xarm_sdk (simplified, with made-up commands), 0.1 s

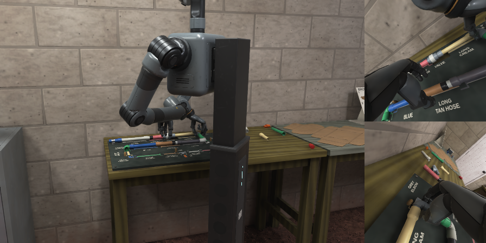R 240 -449 35, -1 0 -100, -76 -65 1, 18, tips 16 31 123, 25 66 125, 6 67 125, -14 43 56. L 326 -210 75, 0 -1 -100, -82 57 0, 56, tips 17 -11 123, 27 -83 124, 6 -83 124, -13 -41 65. Base. Camera -510 1228 543, 45 -87 -23, -89 -46 0
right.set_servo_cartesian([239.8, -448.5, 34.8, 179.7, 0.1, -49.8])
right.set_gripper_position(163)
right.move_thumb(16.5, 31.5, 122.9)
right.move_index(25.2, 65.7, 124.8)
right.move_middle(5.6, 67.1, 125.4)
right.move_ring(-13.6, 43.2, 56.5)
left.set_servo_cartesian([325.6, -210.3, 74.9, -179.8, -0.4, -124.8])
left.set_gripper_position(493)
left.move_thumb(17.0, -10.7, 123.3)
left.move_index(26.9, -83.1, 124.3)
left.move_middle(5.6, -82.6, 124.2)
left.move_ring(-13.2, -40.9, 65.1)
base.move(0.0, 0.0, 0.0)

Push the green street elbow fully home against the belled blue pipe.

right.set_servo_cartesian([239.9, -449.1, 36.2, 179.7, 0.1, -49.8])
right.set_gripper_position(27)
right.move_thumb(21.3, 61.3, 109.9)
right.move_index(24.3, 49.8, 120.0)
right.move_middle(5.6, 51.1, 118.8)
right.move_ring(-13.5, 43.3, 56.5)
left.set_servo_cartesian([342.2, -190.3, 77.8, -179.8, -0.4, -115.8])
left.set_gripper_position(500)
left.move_thumb(17.1, -10.2, 123.3)
left.move_index(26.7, -83.4, 124.0)
left.move_middle(5.6, -82.9, 123.9)
left.move_ring(-13.2, -40.2, 66.6)
